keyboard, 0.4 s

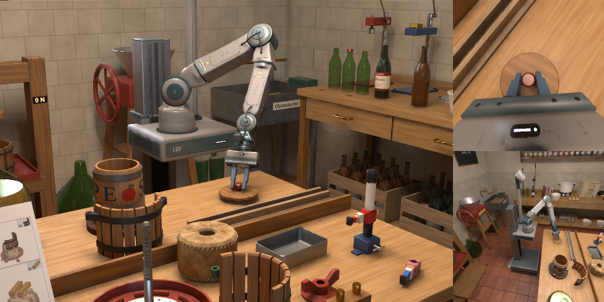R 43 638 1810, -16 81 -57, -96 0 26, 29. Base. Camera 681, 0 27 96, 100 0 0

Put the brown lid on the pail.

> a30 r53 s22 e2 x29
